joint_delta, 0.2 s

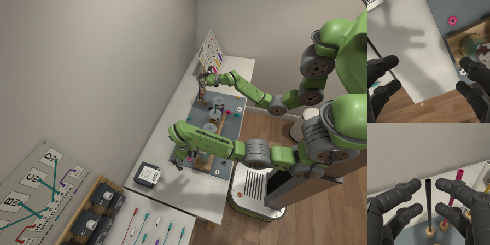R joints 5 -18 41 95 146 68 -93, 624 -303 256, 83 -30 -47, -34 -94 0, 17, tips 19 -17 147, 18 17 147, -18 16 146, -18 -16 147. L joints 9 -5 85 34 63 -152 117, 528 268 243, 0 0 -100, -46 -89 0, 76, tips 18 46 146, 18 -46 147, -18 -46 146, -18 46 147. Torso joints 774. Base. Camera 359 565 1022, 27 -52 -81, -93 -35 -8

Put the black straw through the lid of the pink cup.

R500501498498502496501501t500500500i500500500m500500500r500500500 L500501499500500500500501t500501500i500500500m500500500r500501500 B500500500
